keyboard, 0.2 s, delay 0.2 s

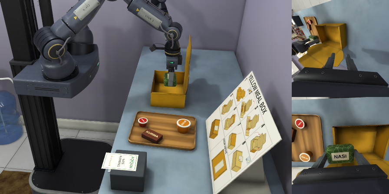R 123 649 1207, 0 100 0, 5 0 100, 84. L 125 575 1516, 22 77 -60, 28 54 80, 35. Base. Camera 1593, 1 53 85, 100 -2 0

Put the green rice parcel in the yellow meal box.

R> d5 f16 w11 e1 x2
